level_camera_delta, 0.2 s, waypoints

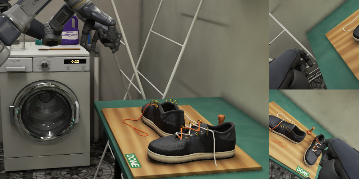R -93 201 1219, -1 100 0, 97 1 23, 35, tips 16 11 116, 16 79 112, 6 43 74, -10 40 66, -21 39 60. L -113 296 1720, 0 100 0, -97 0 -23, 36, tips 16 -11 116, 16 -81 115, 6 -44 74, -10 -40 67, -21 -39 60. Base. Camera 526, 1 25 97, 100 -3 0

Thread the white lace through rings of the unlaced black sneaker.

R511521543500500500487t500511491i501490496m500500499r500500500l500500500 L500499501500500500487t500489491i501510493m500500500r500500500l500500500
